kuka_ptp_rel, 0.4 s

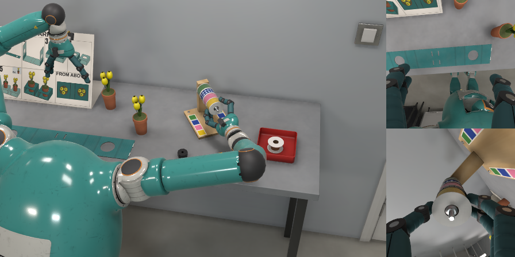R joints 120 104 -124 109 70 38 -114, 588 -319 126, 77 63 0, -45 55 -71, 49, tips 0 -33 145, 12 33 147, -12 33 147. L joints 139 69 -62 101 -56 115 -16, 407 163 289, 0 0 -100, 0 -100 0, 126, tips 0 75 145, 12 -74 147, -12 -74 147. Torso joints 381. Base. Camera -768 -719 1272, 70 25 -66, 32 -95 -2

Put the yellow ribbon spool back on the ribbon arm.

R: PTP_REL {A1 0.02, A2 0.32, A3 -0.12, A4 0.15, A5 -0.31, A6 0.09, A7 0.14}
R: GRIP(57.3)
R: SET_thumb({thumb_x 0.0, thumb_y -21.6, thumb_z 4.1})
R: SET_index({index_x 0.0, index_y 17.1, index_z 2.3})
R: SET_middle({middle_x 0.0, middle_y 17.1, middle_z 2.3})
L: PTP_REL {A1 0.03, A2 0.00, A3 0.01, A4 0.05, A5 0.04, A6 0.00, A7 0.06}
